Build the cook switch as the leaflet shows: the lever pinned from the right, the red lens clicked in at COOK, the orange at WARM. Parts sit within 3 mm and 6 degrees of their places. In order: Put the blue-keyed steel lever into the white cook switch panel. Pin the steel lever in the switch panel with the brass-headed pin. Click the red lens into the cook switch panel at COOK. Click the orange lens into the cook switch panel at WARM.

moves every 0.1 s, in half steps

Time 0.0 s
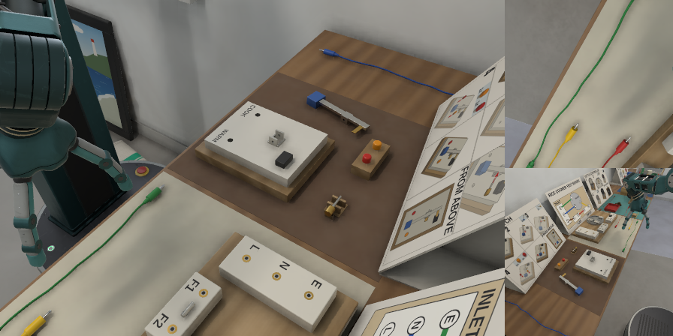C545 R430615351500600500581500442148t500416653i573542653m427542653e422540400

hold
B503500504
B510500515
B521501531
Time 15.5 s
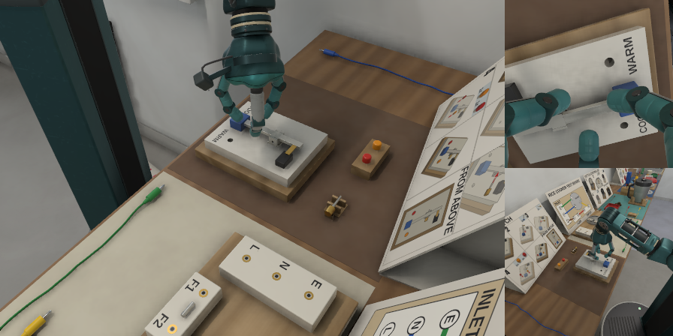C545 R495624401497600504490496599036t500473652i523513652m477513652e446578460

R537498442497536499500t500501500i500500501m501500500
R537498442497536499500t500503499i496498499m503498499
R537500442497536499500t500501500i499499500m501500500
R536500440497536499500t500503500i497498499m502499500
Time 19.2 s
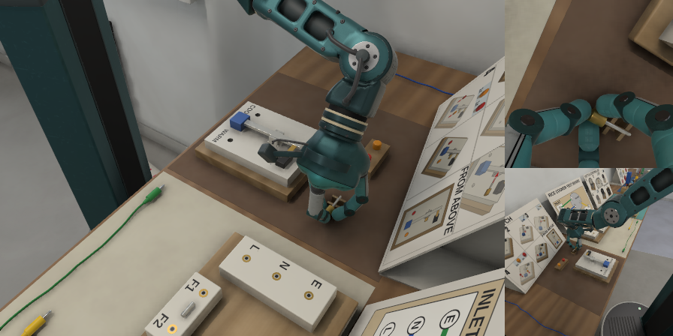C545 R522640364500600500559500581009t500493652i514508652m486508653e488557421

Rt500503498i493496497m507496497
Rt500506496i488493494m512493494
Rt500510495i485492492m515491492
hold
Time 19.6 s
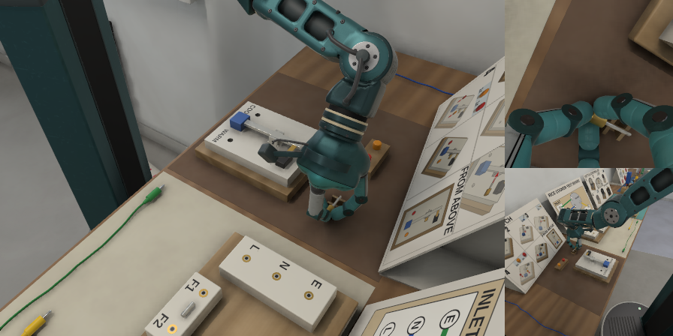C545 R522640364500600500559500581004t500495651i512507652m488507652e488557421

Rt500507496
hold
hold
R500486500
R500474500
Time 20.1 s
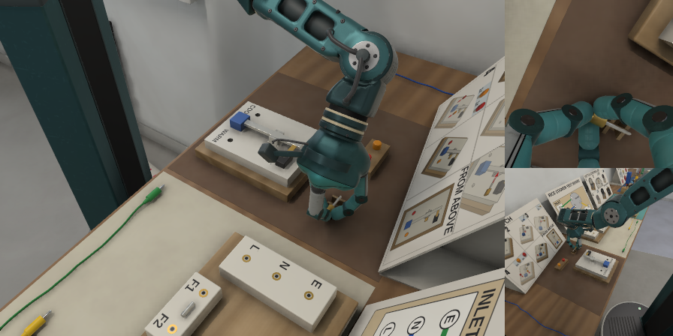C545 R522639364500600500559500581004t500495651i512507652m489507652e487558421

R500466500
R500468500
R500478500
hold
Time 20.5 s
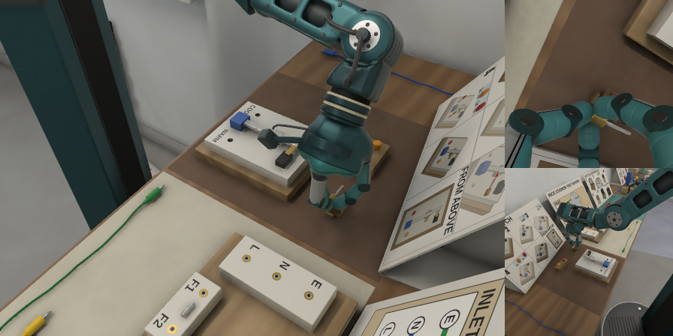C545 R522633364500600500559500581004t500495651i512507652m489507652e485560423

hold
hold
R496484505
R486470512
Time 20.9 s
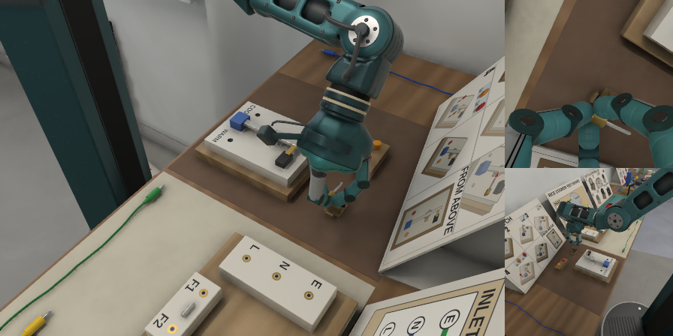C545 R521631365500600500559500581004t500495651i512507652m489507652e485560423

R467464527
R448466543
R433478556
R423492564
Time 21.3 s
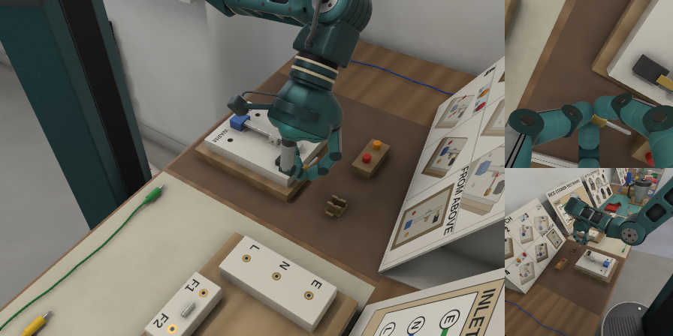C545 R510625374500600499559500581004t500495651i512507652m489507652e475569433

R421502565
R429508558
R444516548
R459522538
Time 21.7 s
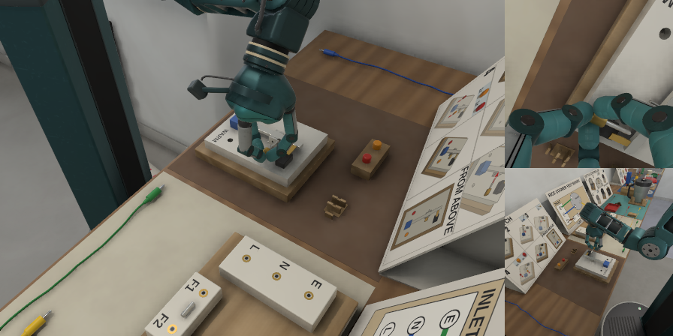C545 R496627385500600499559500581004t500495651i512507652m489507652e461576445

R479526525
R493526517
R500518509501498502500
hold
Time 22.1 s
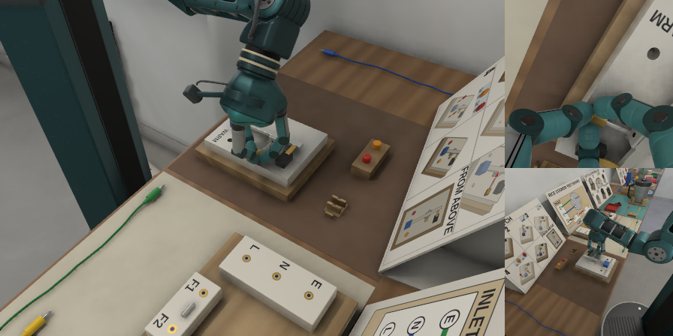C545 R494631388499600500559500581004t500495651i512507652m489507652e458577449

Rt500506497i486493493m515493492
hold
Ri486493493m515493492
R501500502502502499500i486493492m515493491
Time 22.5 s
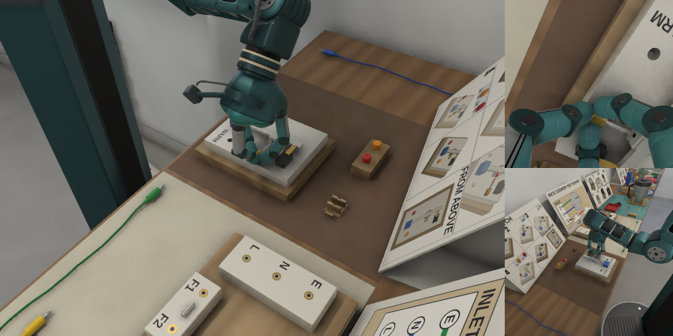C545 R494631388499600500559500581004t500495651i512507652m489507652e458577448

R503502505
R506502506i486493492m515493491
R506502506i486493492m515493491
R506500506i486493492m515493491
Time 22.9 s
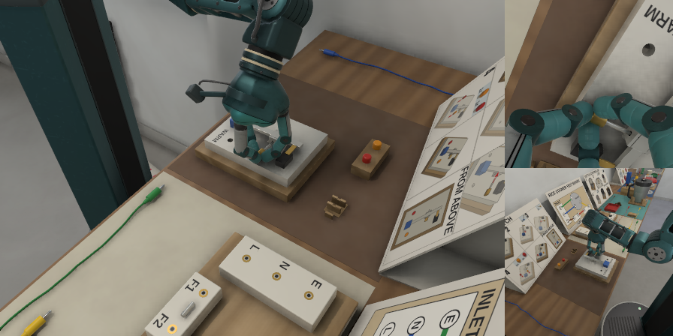C545 R495632389500600501559500581004t500495651i512507652m489506652e458577448

R504498507i486493492m515493492
Ri486493492m515493492
Ri486493492m515493492
Ri486493492m515493491
Ri486493492m515493491
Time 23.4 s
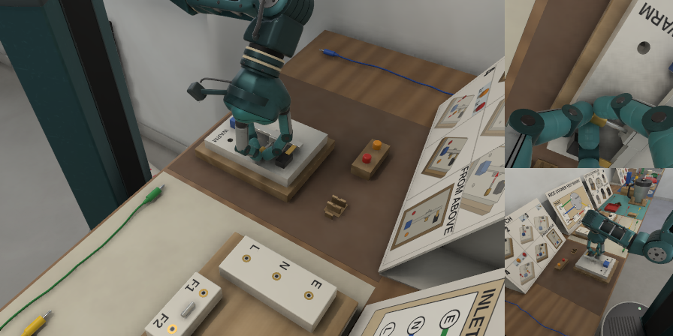C545 R496631390500600501559500581004t500495651i512507652m489507652e458577449

Ri486493492m515493491
R504500503i485493492m515493492
R506500506i485493492m515493492
R507500510i485493492m515493492
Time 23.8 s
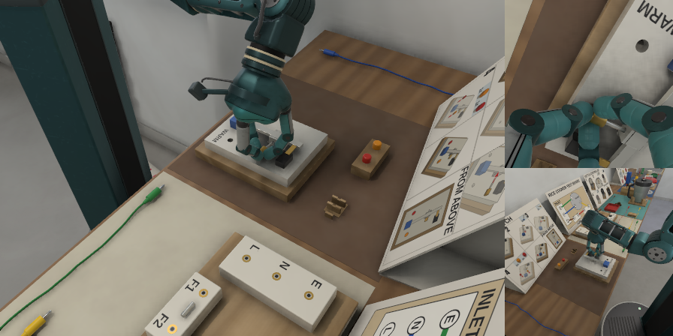C545 R496631391500600501559500581004t500495651i512507652m489507652e458577449

R508500511i485493492m515493491
R508500511i485493492m515493491
R508500511i485494492m515493491
R508502511i485494492m515493491
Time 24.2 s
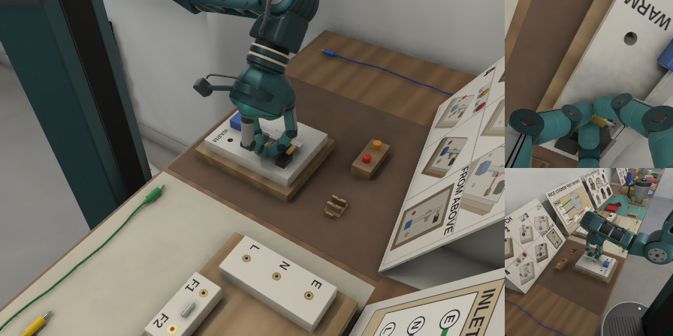C545 R498632393500600501559500581004t500495651i512507652m489506652e458577449

R508502511i485494492m515493491
R506500511i485494492m515493492
R504500507i485494492m515493492
R503500505i485494492m515493492
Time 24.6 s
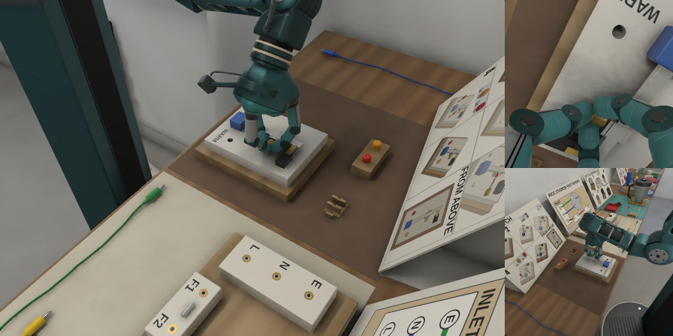C545 R499632395500600501559500581004t500495651i512507652m489506652e458577450

Ri485494492m515493491
R501500502t500506497i485494492m515493491
Ri485494492m515493491
Ri485494492m515493492
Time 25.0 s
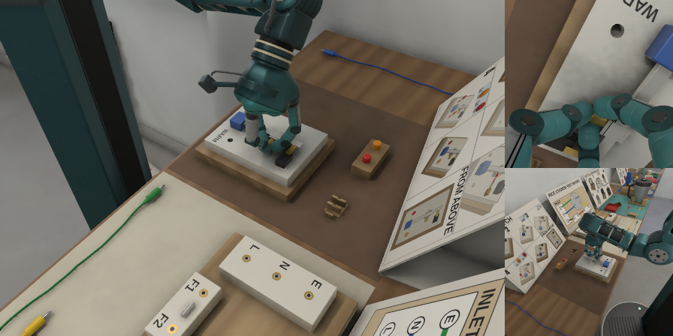C545 R500632395500600501559500581004t500495651i512507652m489506652e458577450

Ri485494492m515493492
Rt500505498i489495494m512495494
R500500500t500502499i496498498m504498498
R499500498t500499500i501500500m499500500
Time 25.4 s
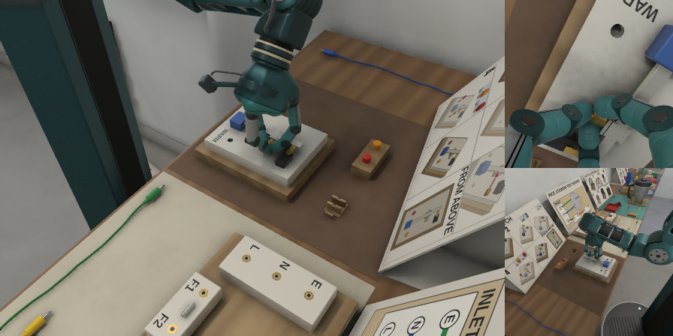C545 R500632395500600501559500581006t500494652i513507652m488507652e458577450

hold
Rt500498500i501501500m499501500
Rt500497500i502501500m498501500
Rt500493500i504502500m496502500
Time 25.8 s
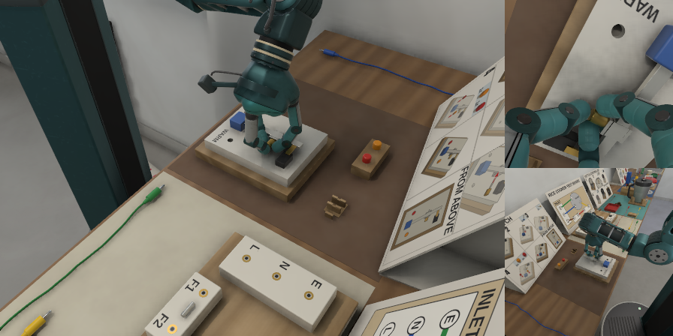C545 R500632395500600501559500581010t500491651i514508652m486508652e458577450

Rt500492501i504503500m495503500
Rt500493501m495503500
Ri503502500
R501496502
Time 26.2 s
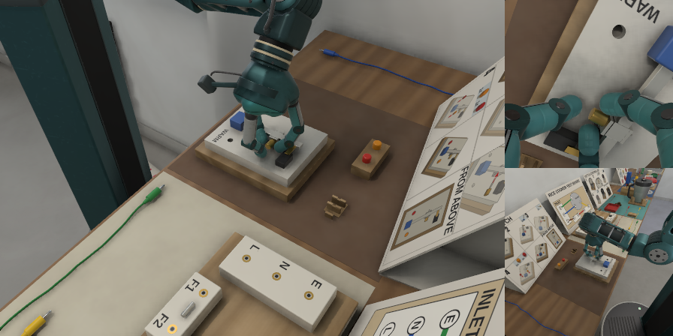C545 R499632395500600501559500581021t500484652i517510652m483510652e458577450

R501480502t500498501
R507464501499498498500t500498500i503502501m497502501
R538460495499492498500i500500501m500500501
R570468492500486500500t500497499
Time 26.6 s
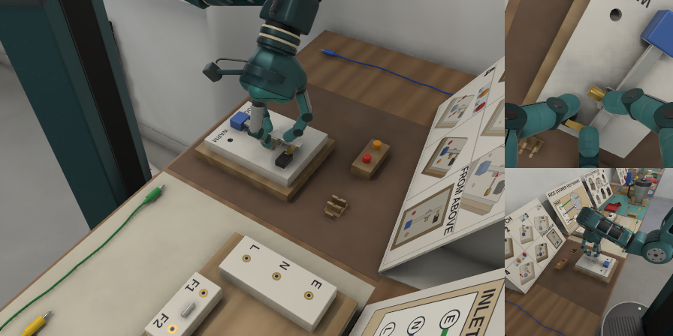C545 R504625395501600500556499583026t500482652i520511653m481511653e460576449

R599482490501480502500t500498500i498499500m502499500
R612494488500478500500t500497500i500500499m500500499
R614500489500478500500
R608504490499478498500t500498500
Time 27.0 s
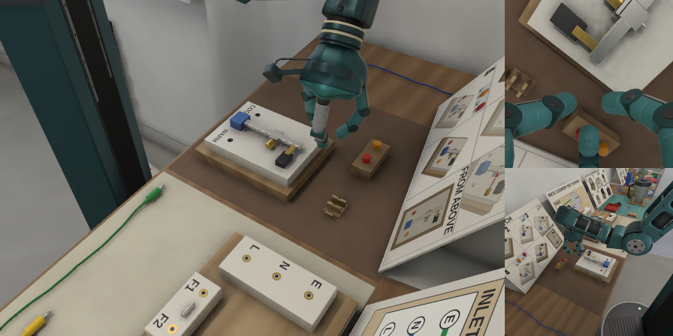C545 R527624393499600501543500590027t500478652i519511652m481511652e475571442

R589510493499482498500
R567518494499488498500
R547524495
R532526496
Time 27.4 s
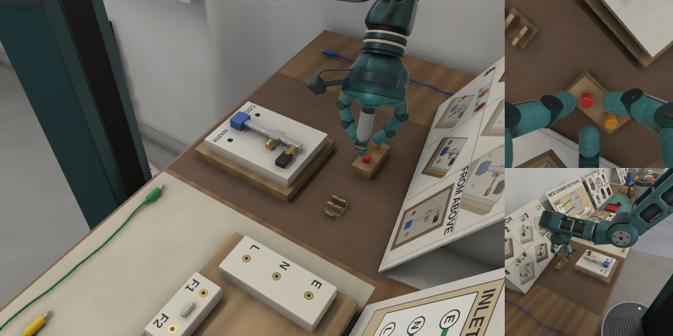C545 R540628392500600500536500593028t500478652i519511652m481511652e487565438

R515518499
hold
R500500500
hold
